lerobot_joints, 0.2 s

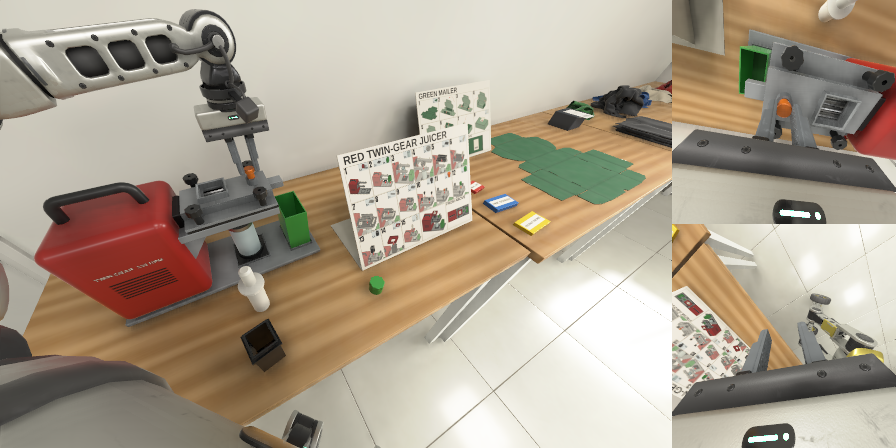R joints 128 64 -103 107 -67 106 109, 380 -300 357, 0 1 -100, -91 -42 0, 38. L joints 112 60 -105 93 -79 94 -103, 460 331 265, 0 0 -100, -71 71 0, 20. Torso joints 438. Base. Head 18 45. Camera 117 25 513, 67 22 -71, 31 -95 0
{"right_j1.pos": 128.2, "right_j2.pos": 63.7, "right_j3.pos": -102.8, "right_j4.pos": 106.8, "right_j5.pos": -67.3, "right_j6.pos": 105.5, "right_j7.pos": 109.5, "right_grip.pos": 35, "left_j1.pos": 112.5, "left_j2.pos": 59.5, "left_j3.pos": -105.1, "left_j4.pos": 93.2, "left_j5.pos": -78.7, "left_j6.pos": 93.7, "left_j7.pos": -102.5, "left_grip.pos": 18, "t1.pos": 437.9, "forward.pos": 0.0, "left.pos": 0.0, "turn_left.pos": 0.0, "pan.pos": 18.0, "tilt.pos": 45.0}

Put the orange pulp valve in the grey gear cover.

{"right_j1.pos": 128.2, "right_j2.pos": 63.7, "right_j3.pos": -102.8, "right_j4.pos": 106.8, "right_j5.pos": -67.3, "right_j6.pos": 105.5, "right_j7.pos": 109.5, "right_grip.pos": 35, "left_j1.pos": 111.6, "left_j2.pos": 59.7, "left_j3.pos": -105.3, "left_j4.pos": 93.6, "left_j5.pos": -79.1, "left_j6.pos": 92.8, "left_j7.pos": -102.4, "left_grip.pos": 9, "t1.pos": 437.9, "forward.pos": 0.0, "left.pos": 0.0, "turn_left.pos": 0.0, "pan.pos": 18.0, "tilt.pos": 45.0}
